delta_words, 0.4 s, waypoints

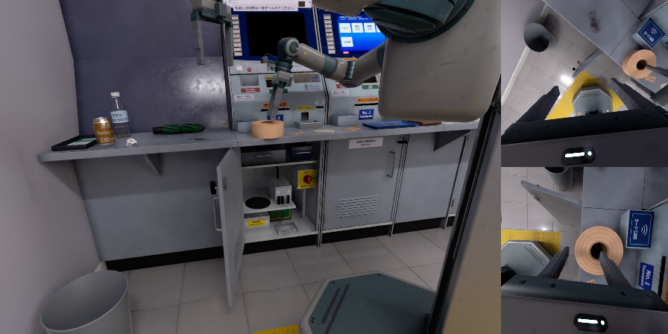R 83 128 1061, -26 96 -2, -7 0 100, 76. L -109 -68 883, 0 100 0, 58 0 81, 128. Camera 986, -1 32 95, 100 4 0

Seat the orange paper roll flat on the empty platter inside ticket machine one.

R left 14 down 54 near 1 tipaway 0
